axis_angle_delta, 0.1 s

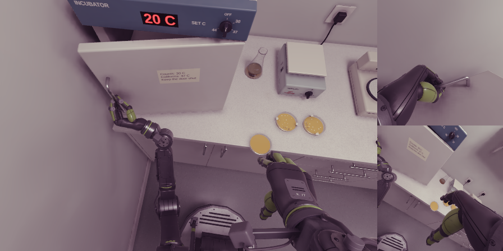R 292 44 1259, 0 0 -100, 100 0 0, 96, tips 15 -12 123, 21 106 124, 4 106 125, -13 107 122, -28 104 102. L 536 499 1117, 76 43 49, 49 -87 1, 0, tips 15 -46 122, 21 -52 125, 4 -46 121, -12 -49 121, -28 -51 109. Camera 233 199 1716, 37 6 -93, 14 -99 -1

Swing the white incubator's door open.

right position: 0.1 0.0 0.0; rotation: 0.11 -0.88 -0.47 0.1
left position: -5.0 -1.3 0.0; rotation: 0.08 -0.20 0.98 9.2; thumb: 1.0 -4.5 -3.6; index: -0.3 3.1 -2.0; middle: 0.1 0.8 -0.5; ring: 0.0 0.2 0.0; little: 0.0 0.1 0.0
